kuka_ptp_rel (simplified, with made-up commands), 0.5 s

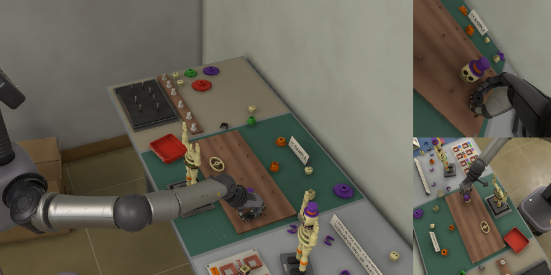R joints 120 51 38 73 -82 -36 32, 625 -353 12, 0 0 -100, 98 -19 0, 24, tips 12 20 104, 20 56 105, 5 57 105, -9 36 47. Torso joints 617. Base. Camera -83 -1155 1245, 43 62 -66, 83 -56 1

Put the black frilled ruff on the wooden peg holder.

PTP_REL {A1 -0.03, A2 -0.01, A3 0.02, A4 -0.05, A5 0.04, A6 0.00, A7 -0.05}
GRIP(29.3)
SET_thumb({thumb_x -1.0, thumb_y -12.1, thumb_z 2.3})
SET_index({index_x 0.2, index_y 8.3, index_z 1.6})
SET_middle({middle_x 0.1, middle_y 8.9, middle_z 1.9})
